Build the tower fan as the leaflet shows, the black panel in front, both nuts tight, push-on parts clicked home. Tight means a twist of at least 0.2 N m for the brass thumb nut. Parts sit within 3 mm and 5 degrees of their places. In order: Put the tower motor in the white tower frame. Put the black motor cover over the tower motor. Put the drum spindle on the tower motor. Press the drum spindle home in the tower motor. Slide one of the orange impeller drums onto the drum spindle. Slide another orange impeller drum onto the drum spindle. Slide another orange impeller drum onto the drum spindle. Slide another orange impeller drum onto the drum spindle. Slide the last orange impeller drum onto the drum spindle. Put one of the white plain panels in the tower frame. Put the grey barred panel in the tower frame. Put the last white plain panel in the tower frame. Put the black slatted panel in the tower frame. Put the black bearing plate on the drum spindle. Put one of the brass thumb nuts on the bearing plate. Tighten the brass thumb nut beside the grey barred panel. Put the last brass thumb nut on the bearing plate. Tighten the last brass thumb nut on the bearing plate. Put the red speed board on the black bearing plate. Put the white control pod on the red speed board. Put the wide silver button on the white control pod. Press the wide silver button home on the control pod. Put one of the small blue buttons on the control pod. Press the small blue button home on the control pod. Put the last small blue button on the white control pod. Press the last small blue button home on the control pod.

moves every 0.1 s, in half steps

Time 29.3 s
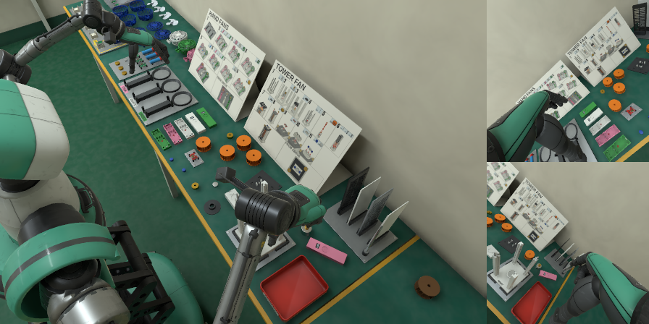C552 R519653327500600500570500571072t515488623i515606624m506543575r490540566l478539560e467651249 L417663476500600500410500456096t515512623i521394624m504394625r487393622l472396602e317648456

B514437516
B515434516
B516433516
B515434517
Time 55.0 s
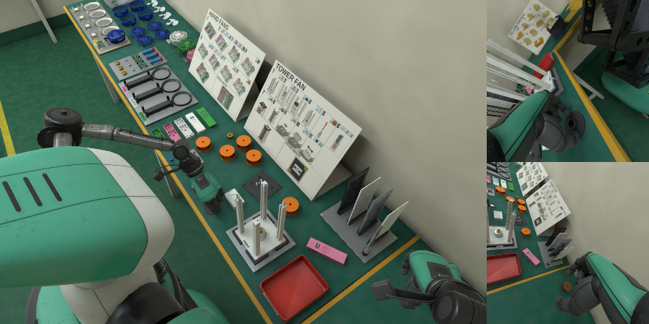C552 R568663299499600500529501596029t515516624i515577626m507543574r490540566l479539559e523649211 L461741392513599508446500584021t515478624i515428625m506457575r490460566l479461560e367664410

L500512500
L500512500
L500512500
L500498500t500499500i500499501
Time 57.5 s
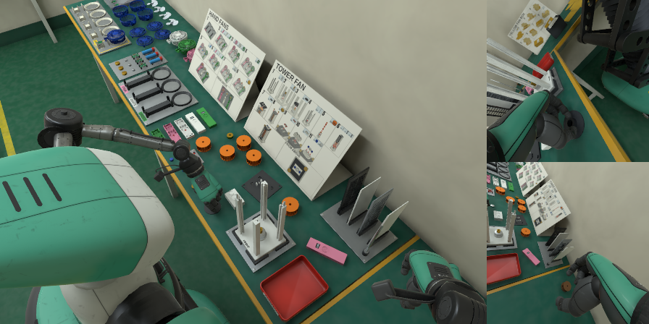C552 R568663299499600500529501596029t515516624i515577626m507543574r490540566l479539559e523649211 L461742392513599508446500584008t516468624i516436625m507455563r490458556l478459551e367664410

Lt500489497
hold
hold
hold
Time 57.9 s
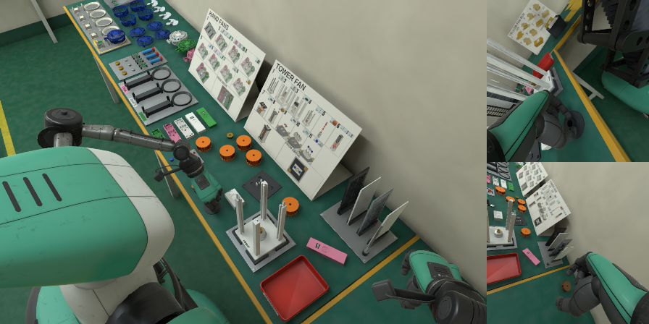C552 R568663299499600500529501596029t515516624i515577626m507543574r490540566l479539559e523649211 L461742392513599508446500584008t515469624i516436625m507455563r490458556l478459551e367664410

L497482500
L497462500
L500446500
L503432497t503492498i501507498
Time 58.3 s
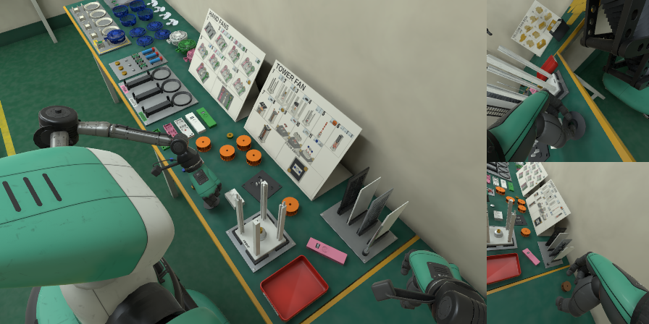C552 R568663299499600500529501596029t515516624i515577626m507543574r490540566l479539559e523649211 L461733392513599509446500584003t515466623i516440624m507455563r490458556l478459551e365662410

L505420491
L510412482
L516410469
L521410460500502500500
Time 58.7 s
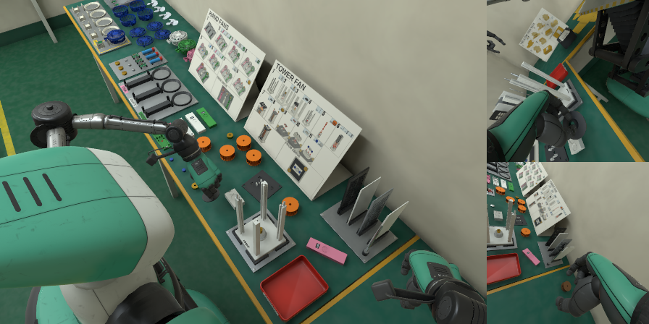C552 R568663299499600500529501596029t515516624i515577626m507543574r490540566l479539559e523649211 L463714387513599509446500584003t516466623i517440624m507455563r490458556l478459551e364658410

L523410457
L525410455500502500500
L525408455499502502500e543490518
L525408455499504502500
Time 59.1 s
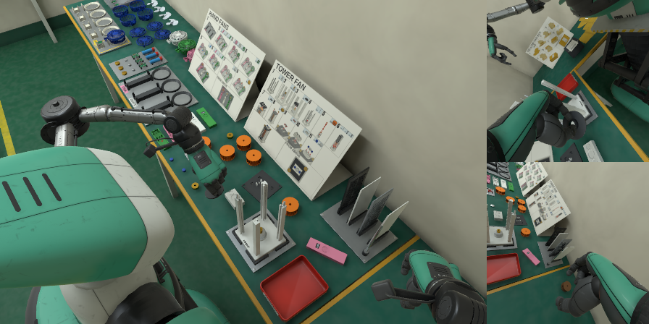C552 R568663299499600500529501596029t515516624i515577626m507543574r490540566l479539559e523649211 L469694377513599509447499585003t516466623i517440624m507455563r490458556l478459551e371657413

L525410455
L525412455500502500500
L525410455500502500500
L525410455e568472513
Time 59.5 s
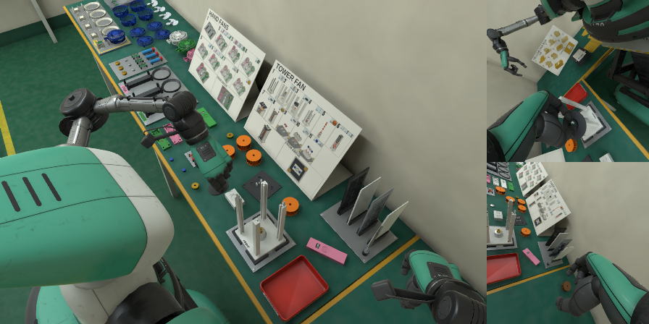C552 R568663299499600499529501596029t515516624i515577626m507543574r490540566l479539559e523649211 L474675368513599509449499586003t516466623i517440624m507455563r490458556l478459551e384654417

L536418457498504499500
L554434462
L572474477500504500500
L585518496
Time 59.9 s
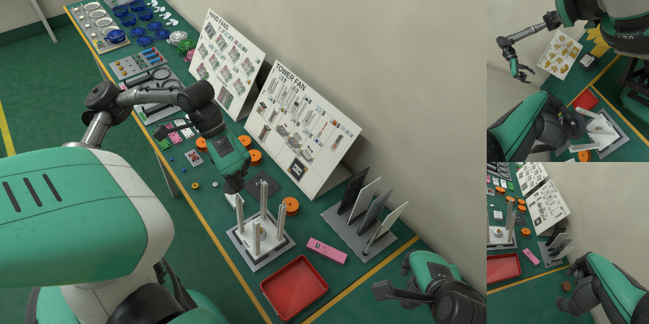C552 R568663299499600499529501596029t515516624i515577626m507543574r490540566l479539559e523649211 L487665362513599508451499587003t516466623i517440624m507455563r490458556l478459551e403649418

L586546507500502500500
L578556514498502499500
L556556511e529520493
L533548507e514514496
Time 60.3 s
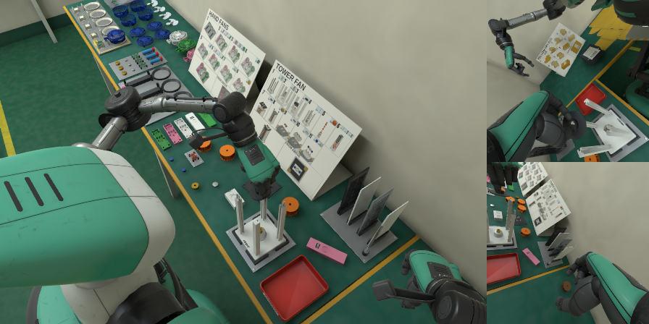C552 R569663299499600499529501596029t515516624i515577626m507543574r490540566l479539559e523650211 L502676364512599507452499588003t516466623i517440624m507455563r490458556l478459551e415653416

L513528506
L503510503
L499502502501500498500
hold
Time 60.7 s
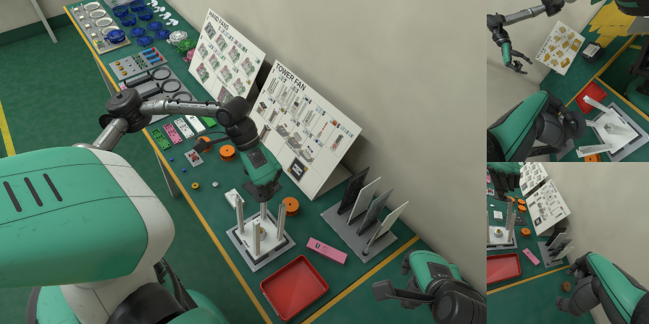C552 R568663299499600500529501596029t515516624i515577626m507543574r490540566l479539559e523650211 L503679364513599508452499588003t516466623i517440624m507455563r490458556l478459551e415654415

L500500500
hold
hold
L494516492
L489534488
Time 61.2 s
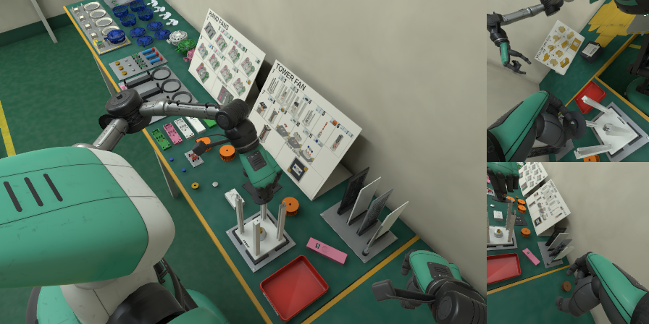C552 R568663299499600500529501596029t515516624i515577626m507543574r490540566l479539559e523650211 L502681363513599508452499588003t516466623i517440624m507455563r490458556l478459551e415655416

L492558491
L497574497
L500584500
L500586500e487530497
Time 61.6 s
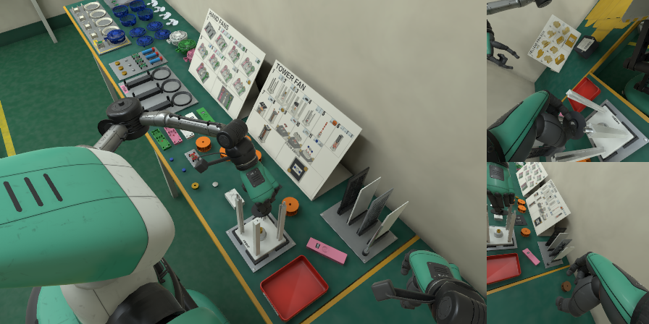C552 R568663299499600500529501596029t515516624i515577626m507543574r490540566l479539559e523650211 L501697362513599508452499588003t516466623i517440624m507455563r490458556l478459551e412661415

L497588500e487528497
L497586500
L500584500
L502576501
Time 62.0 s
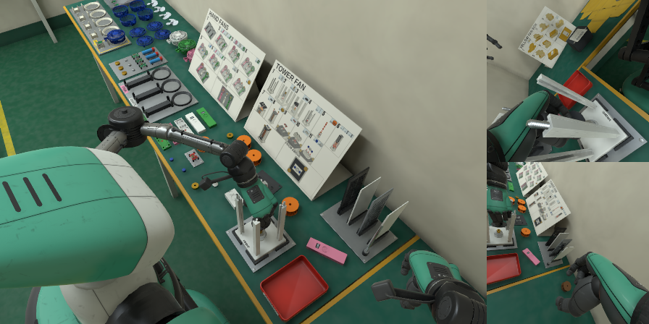C552 R568663299499600500529501596029t515516624i515577626m507543574r490540566l479539559e523649211 L501716362513599508453499588003t516466623i517440624m507455563r490458556l478459551e410668414

L500560500
L498540499
L498520499
hold
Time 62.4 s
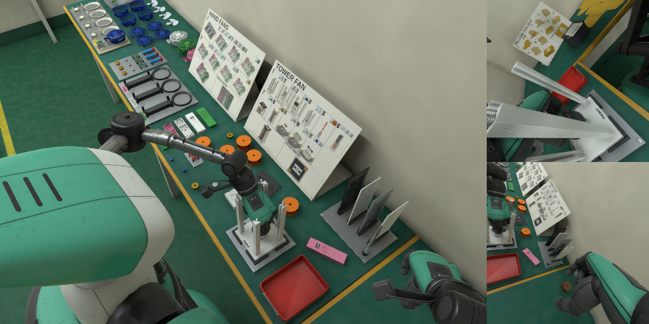C552 R568663299499600500529501596029t515516624i515577626m507543574r490540566l479539559e523649211 L501723362513599508453500588003t516466623i517440624m507455563r490458556l478459551e409672413

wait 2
L499500502
L499506502
L500510500
L500500500
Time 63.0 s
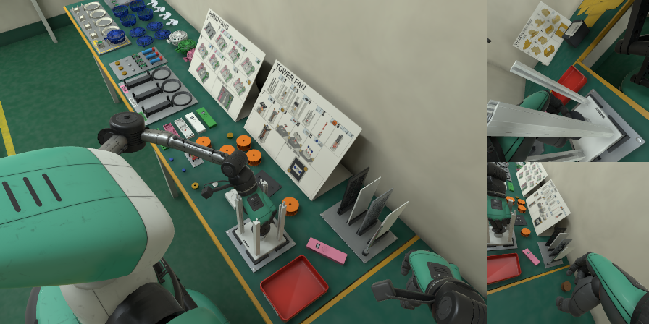C552 R568663299499600500529501596029t515516624i515577626m507543574r490540566l479539559e523649211 L501724362514599508452500588003t516465623i517440624m507455563r490458556l478459551e409673413

Lt501492498
hold
hold
Lt500491497
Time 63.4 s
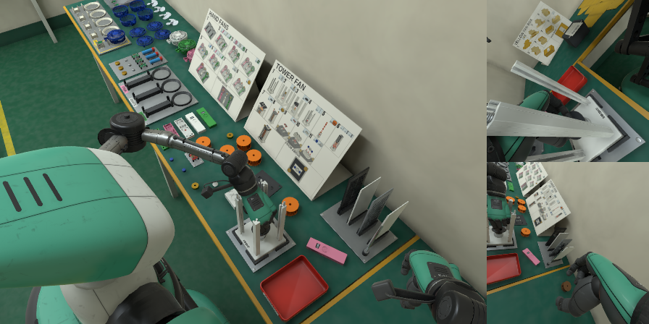C552 R568663299499600500529501596029t515516624i515577626m507543574r490540566l479539559e523649211 L501724362513599508452500588003t516466624i517440624m507455563r490458556l478459551e409673413

hold
L500500500
L502500501
L503500503
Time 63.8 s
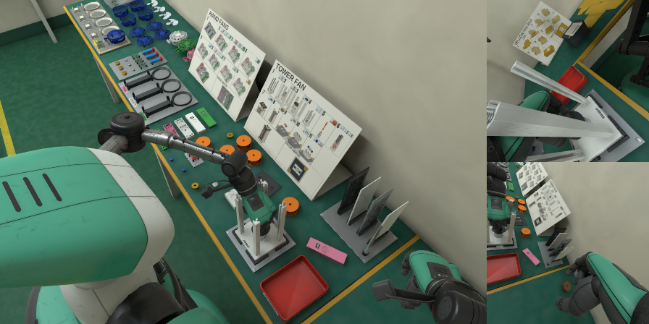C552 R568663299499600500529501596029t515516624i515577626m507543574r490540566l479539559e523649211 L501724362513599508452500588003t516465624i517440624m507455563r490458556l478459551e409673413

hold
L500502503
L497502503
L496500502
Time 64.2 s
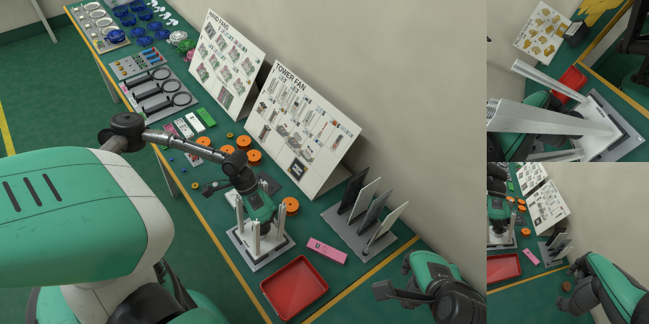C552 R568663299499600500529501596029t515516624i515577626m507543574r490540566l479539559e523649211 L501724363513599508452500588002t515465623i517440624m507455563r490458556l478459551e409673413

L496500499
L495502496
hold
L500500494
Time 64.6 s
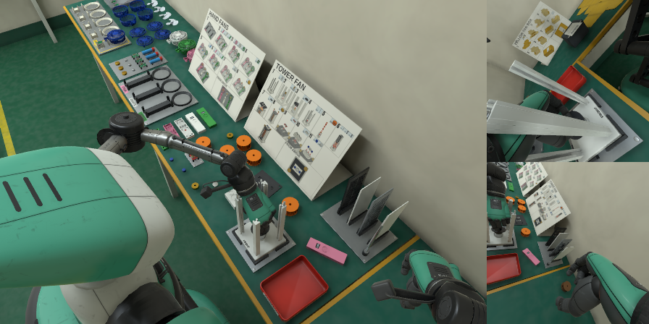C552 R568663299499600500529501596029t515516624i515577626m507543574r490540566l479539559e523649211 L500724362513599508453500588002t515465623i517440624m507455563r490458556l478459551e408673413

hold
L503500497
L504500498
L504502498
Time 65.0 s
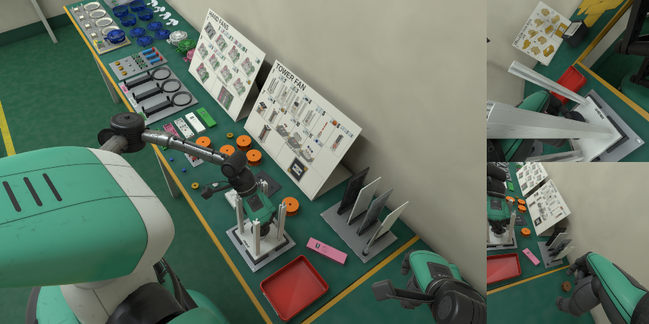C552 R568663299499600500529501596029t515516624i515577626m507543574r490540566l479539559e523649211 L501724362513599508453500588003t515466624i517441624m507455563r490458556l478459551e409673413

L504502501
hold
L503500503
L500500503
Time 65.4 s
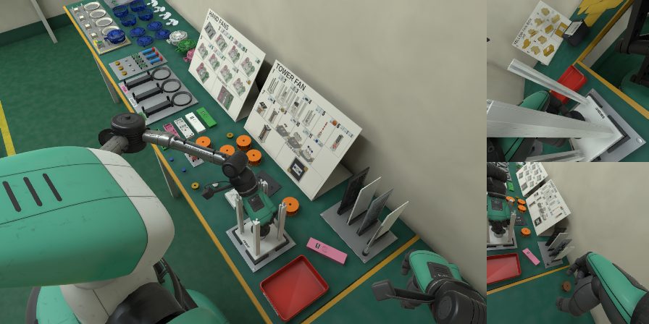C552 R568663299499600500529501596029t515516624i515577626m507543574r490540566l479539559e523649211 L501725362513599508452500588003t515466624i517441624m507455563r490458556l478459551e409673413

hold
L497500500
hold
L497500500
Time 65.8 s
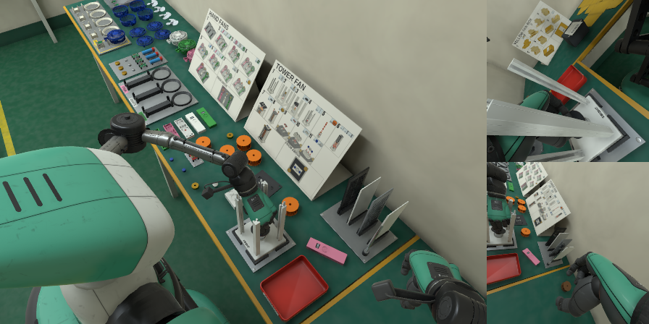C552 R568663299499600500529501596029t515516624i515577626m507543574r490540566l479539559e523649211 L501725362513599508453500588003t515465623i517441624m507455563r490458556l478459551e409673413

hold
hold
hold
L500504500
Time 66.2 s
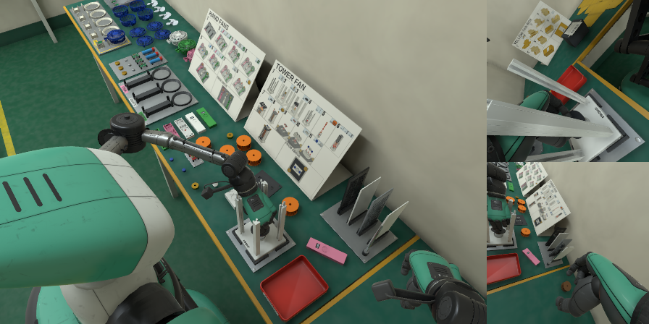C552 R568663299499600500529501596029t515516624i515577626m507543574r490540566l479539559e523649211 L501725362513599508453500588003t515465623i517441624m507455563r490458556l478459551e409673413

L500508500
L500512500
L500500500
Lt502492497
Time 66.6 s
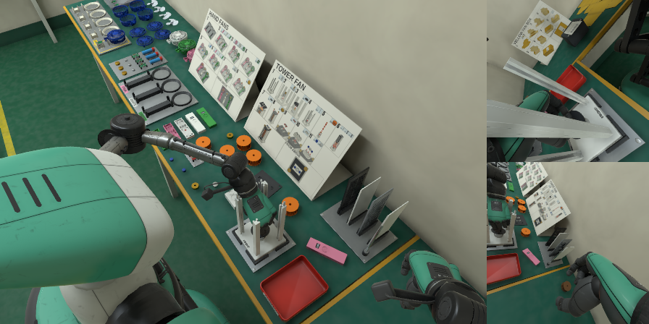C552 R568663299499600500529501596029t515516624i515577626m507543574r490540566l479539559e523649211 L501725362513599508453500588002t515465623i517440624m507455563r490458556l478459551e409674413

hold
Lt503492498
hold
hold
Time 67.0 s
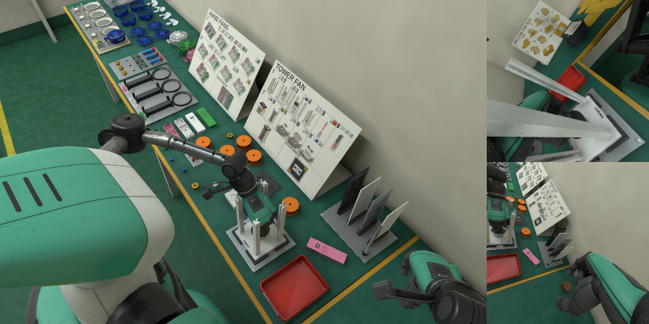C552 R568663299499600500529501596029t515516624i515577626m507543574r490540566l479539559e523649211 L501725362513599508452500588003t516465624i517440624m507455563r490458556l478459551e409673413

L499498502t501491497
L500490500
L500484500
L500488500
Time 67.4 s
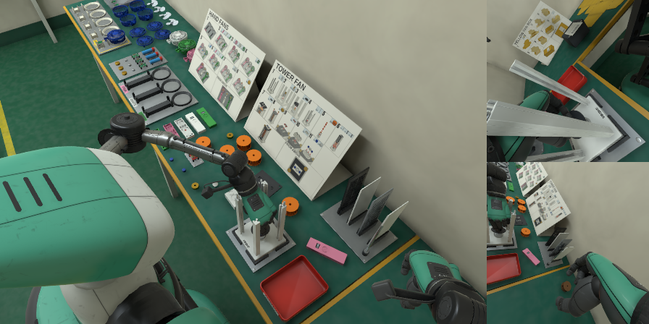C552 R568663299499600500529501596029t515516624i515577626m507543574r490540566l479539559e523649211 L501724362514599508453500588003t516465624i517440624m507455563r490458556l478459551e409673413

hold
L500498500502500501500
hold
hold
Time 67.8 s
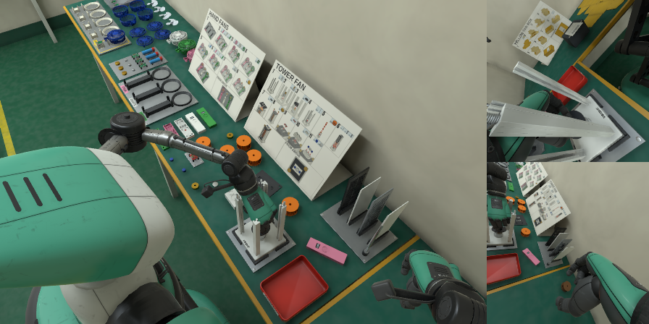C552 R568663299499600500529501596029t515516624i515577626m507543574r490540566l479539559e523649211 L501723362513599508453499588003t516465624i517440624m507455563r490458556l478459551e409673413

hold
L498502499
L498508499498500499500
L498510499
L500500500
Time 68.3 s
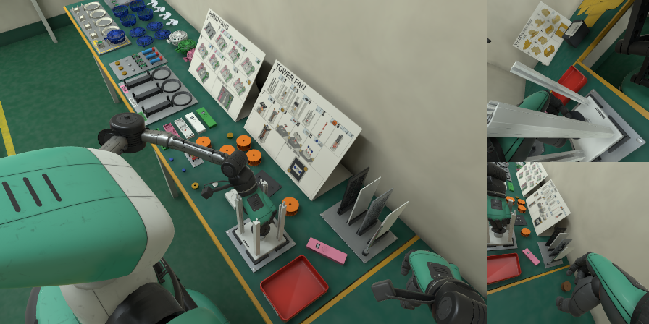C552 R568663299499600500529501596029t515516624i515577626m507543574r490540566l479539559e523649211 L501724362514599508452500588002t515465623i517440624m507455563r490458556l478459551e409673413

hold
hold
hold
hold
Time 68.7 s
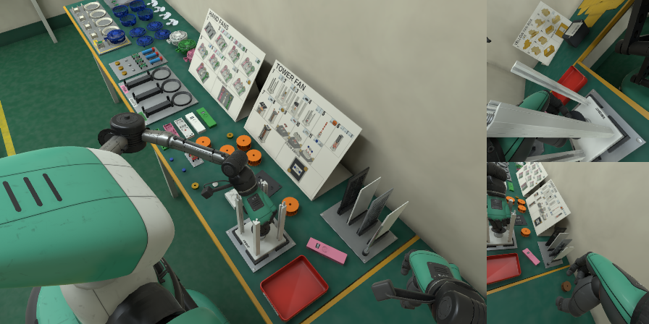C552 R568663299499600500529501596029t515516624i515577626m507543574r490540566l479539559e523649211 L501723362513599508453500588002t516465623i517440624m507455563r490458556l478459551e409673413

hold
hold
hold
L503500503
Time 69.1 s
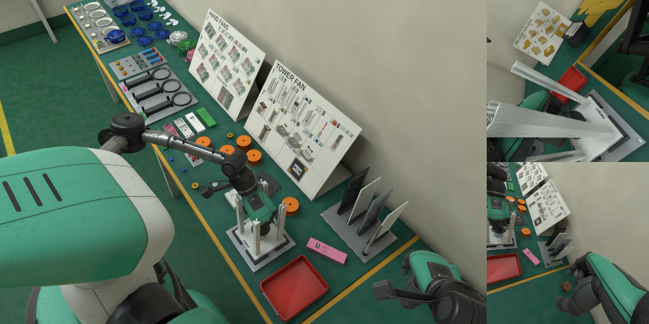C552 R568663299499600500529501596029t515516624i515577626m507543574r490540566l479539559e523649211 L501724362513599508453500588002t516465623i517440624m507455563r490458556l478459551e409673413

hold
L500502503
L497502500
L494500500
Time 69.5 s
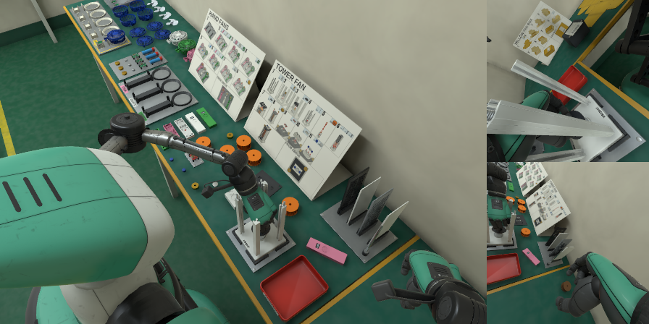C552 R568663299499600500529501596029t515516624i515577626m507543574r490540566l479539559e523649211 L501724362514599508453500588002t515465623i517440624m507455563r490458556l478459551e409673413

L496500499
L497502497
L498502496
hold
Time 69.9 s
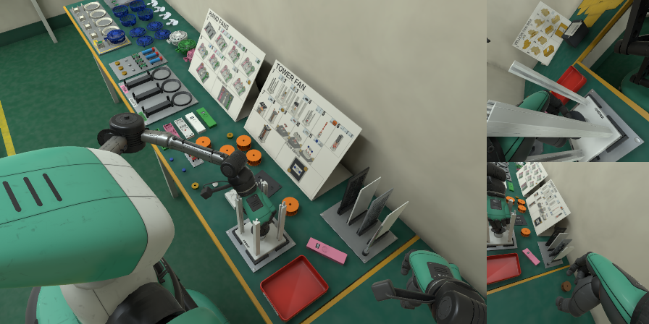C552 R568663299499600500529501596029t515516624i515577626m507543574r490540566l479539559e523649211 L500724362513599508453500588003t516465623i517440624m507455563r490458556l478459551e409673413

L501500496
L504502495
hold
L504502498
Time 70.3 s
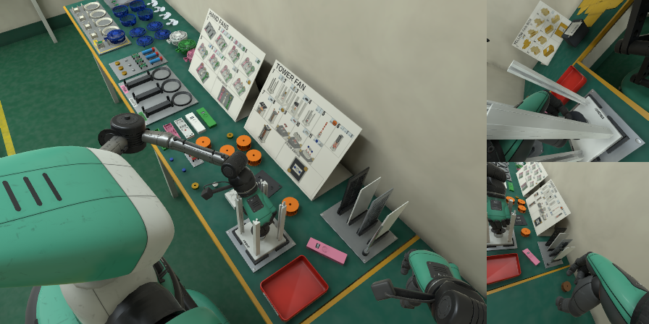C552 R568663299499600499529501596029t515516624i515577626m507543574r490540566l479539559e523649211 L501724362513599508452499588003t517466624i517441624m507455563r490458556l478459551e409673413

hold
L503500500t500490497
L504500501t499490497
L503500503
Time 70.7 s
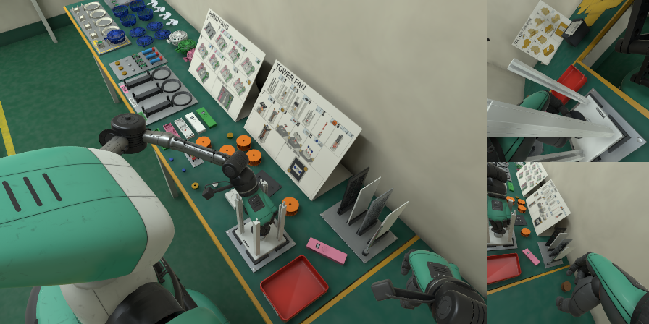C552 R568663299499600500529501596029t515516624i515577626m507543574r490540566l479539559e523649211 L501725362513599508452499588003t516466624i517441624m507455563r490458556l478459551e410674413

L500500500
L497502497
L496502499t501496499
Lt502498500
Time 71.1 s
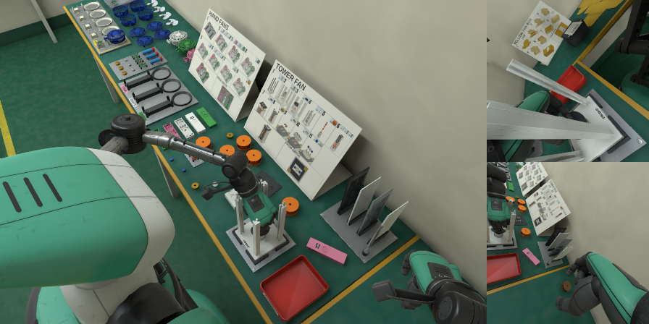C552 R568663299499600500529501596029t515516624i515577626m507543574r490540566l479539559e523649211 L501725362514599508453500588000t516458621i517444623m507455563r490458556l478459551e409674413

Lt503499500
Lt503499500
L499500502500498500500
L500504500
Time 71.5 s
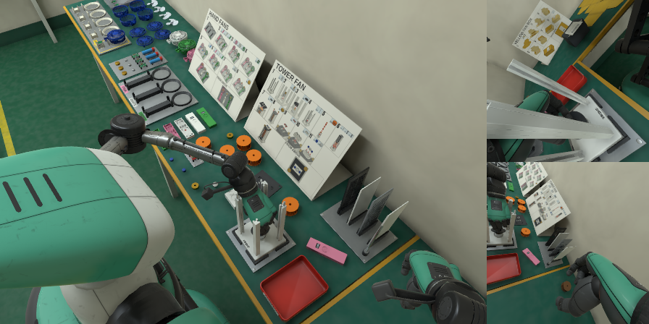C552 R568663299499600500529501596029t515516624i515577626m507543574r490540566l479539559e523649211 L501725362514599508452500588000t517458622i517444623m507455563r490458556l478459551e409674413

L500508500
L500512500
L499516502
L500496503t500499500
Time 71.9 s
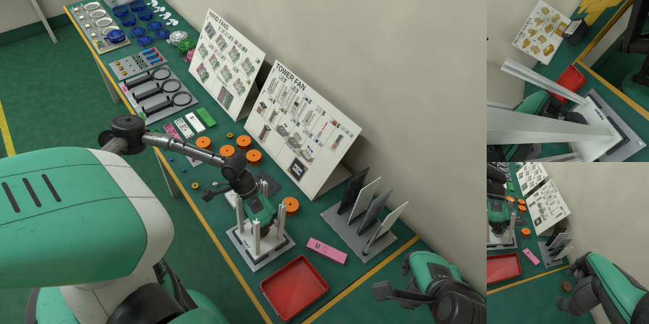C552 R568663299499600500529501596029t515516624i515577626m507543574r490540566l479539559e523649211 L501726361514599508452500588000t517458622i517443623m507455563r490458556l478459551e409674413

Lt499499500
hold
hold
Lt501499500
hold
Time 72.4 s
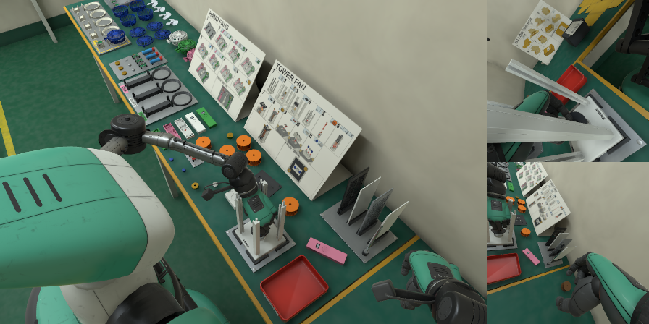C552 R568663299499600500529501596029t515516624i515577626m507543574r490540566l479539559e523649211 L501725362514599508452500588000t517457622i517444623m507455563r490458556l478459551e409674413

L499496502
L497490503500502500500
L497488503
L499492502
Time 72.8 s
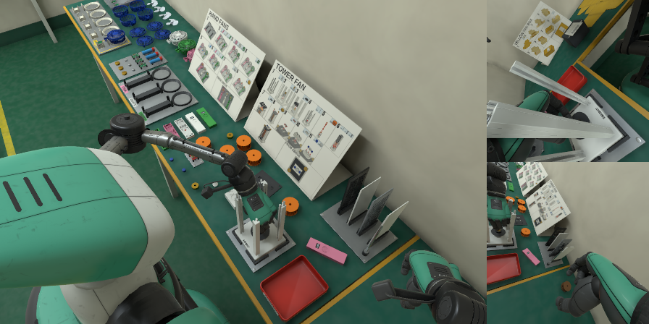C552 R568663299499600500529501596029t515516624i515577626m507543574r490540566l479539559e523649211 L501724362514599508453500588000t518457622i517445623m507455563r490458556l478459551e409673413

Lt500499499
hold
hold
L501502498
L501506498
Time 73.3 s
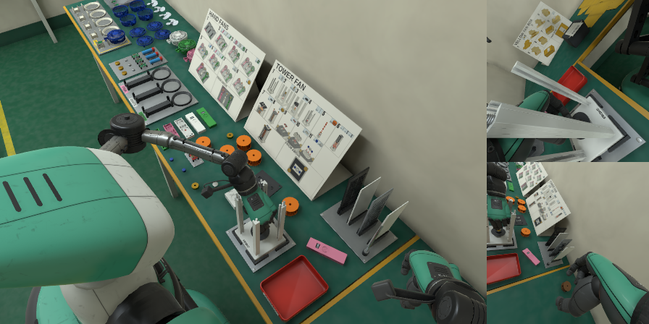C552 R568663299499600500529501596029t515516624i515577626m507543574r490540566l479539559e523649211 L501724362514599508453500588000t518458622i517445623m507455563r490458556l478459551e409673413

L504510498
L504510498
L501510498
L498512499
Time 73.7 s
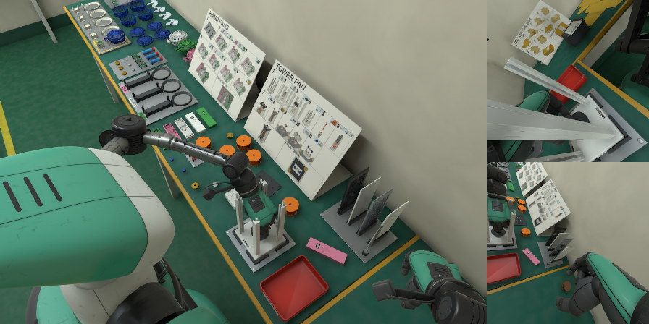C552 R568663299499600500529501596029t515516624i515577626m507543574r490540566l479539559e523649211 L502726362513599508453500588000t518458622i517445623m507455563r490458556l478459551e410674413

L498512499
L500500500
Lt500499500
hold
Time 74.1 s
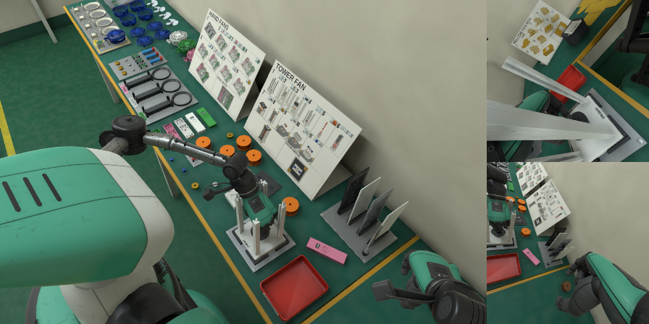C552 R568663299499600500529501596029t515516624i515577626m507543574r490540566l479539559e523649211 L502726362514599508453500588000t518458622i517445623m507455563r490458556l478459551e410675413

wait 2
Lt499499499
hold
L502500501
L503500503t500499500
hold
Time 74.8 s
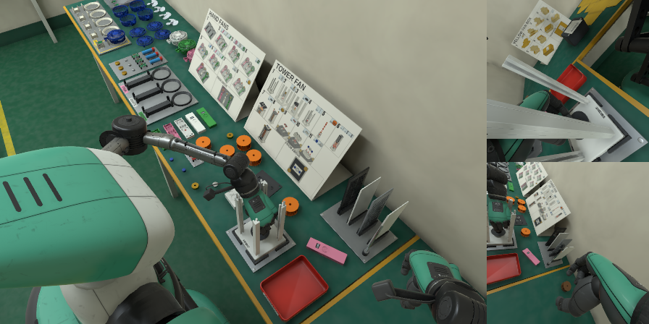C552 R568663299499600500529501596029t515516624i515577626m507543574r490540566l479539559e523649211 L502726362514599508453500588000t517458621i517445623m507455563r490458556l478459551e410675412

L499500502t501499500
L496502502
L494502500
hold
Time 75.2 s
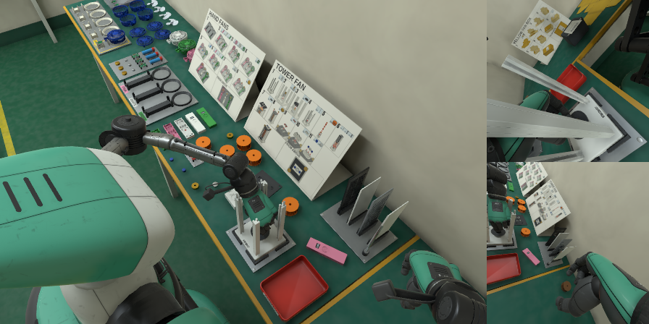C552 R569663299499600500529501596029t515516624i515577626m507543574r490540566l479539559e523649211 L502726362514599508453500588000t516457621i517445623m507455563r490458556l478459551e409675413

L496500499
L495502496
hold
L498502496
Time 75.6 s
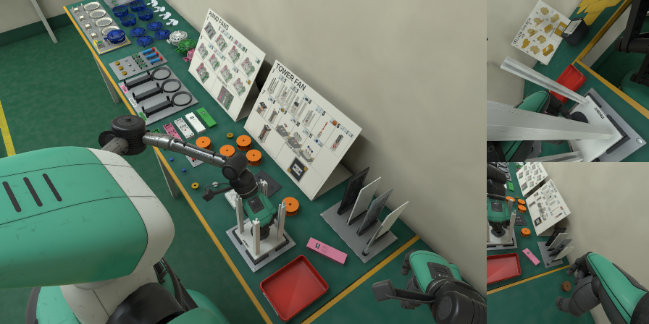C552 R568663299499600500529501596029t515516624i515577626m507543574r490540566l479539559e523649211 L501726362514599508453500588000t516457621i517445623m507455563r490458556l478459551e409675413

L501502496t502500500
Lt503500500
L503500500
L503500500t503500500
